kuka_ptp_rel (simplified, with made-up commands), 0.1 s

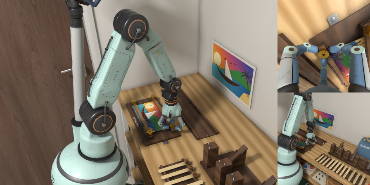R joints -12 14 134 -6 22 -103, 305 73 813, 0 0 -100, -51 86 0, 33, tips 0 -25 133, 21 13 132, -21 12 133. Torso joints 201. Base. Camera -62 -901 1691, 19 82 -54, 95 -28 -10

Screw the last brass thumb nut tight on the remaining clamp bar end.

PTP_REL {A1 0.08, A2 0.04, A3 -0.09, A4 0.38, A5 0.15, A6 -12.86}
GRIP(32.9)
